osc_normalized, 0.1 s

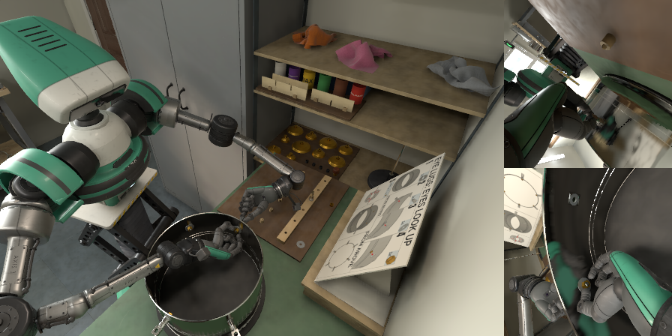R 462 -28 110, 21 98 -1, 58 -13 -80, 10, tips 18 29 106, 17 65 108, 6 43 74, -10 40 66, -21 39 59. L 470 14 115, -23 -97 0, 90 -21 39, 0, tips 16 -38 124, 17 -54 125, 6 -45 64, -10 -42 57, -22 -42 52. Base. Camera 664 -488 833, -23 70 -68, 95 32 0

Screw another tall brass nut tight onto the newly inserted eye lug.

[0.000, 0.000, 0.000, 0.011, 0.054, 0.000, 0.93, 0.000, 0.015, 0.000, 0.003, -0.013, 0.000, 0.000, 0.000, 0.000, 0.000, 0.000, 0.000, 0.000, 0.000, 0.000, 0.000, 0.000, 0.000, -0.002, -0.014, 0.000, 0.99, 0.000, 0.000, 0.000, 0.000, 0.000, 0.000, 0.002, 0.006, 0.004, 0.000, 0.000, 0.000, 0.000, 0.000, 0.000, 0.000, 0.000, 0.000]
